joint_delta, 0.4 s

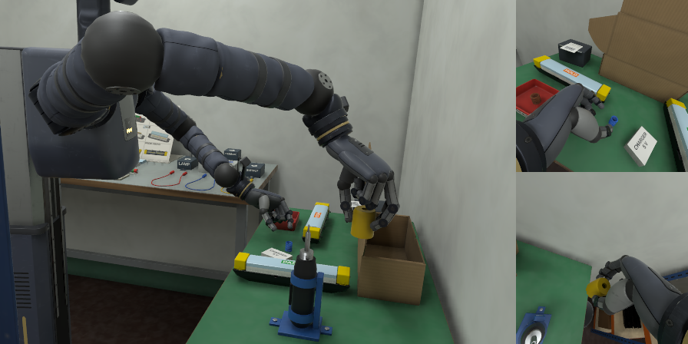R joints 121 58 -124 103 -113 70 -100, 585 -362 272, 0 0 -100, 85 -52 0, 29, tips 15 24 124, 24 68 125, 6 68 125, -10 43 56, -22 42 51. L joints 35 58 -75 116 -10 -40 140, 507 146 60, 33 -69 -64, -90 -43 0, 22, tips 15 -21 125, 15 -73 126, 7 -43 74, -10 -40 66, -21 -39 59. Torso joints 725. Base. Camera 373 -1054 516, 5 97 -24, 100 -4 5

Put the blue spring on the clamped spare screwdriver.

R499500500500499499501485t503524493i498485496m500490497r500499500l501500500 L498491499492495499502496t500496499i500505499m500500500r500500500l500500500 T501 B500500500
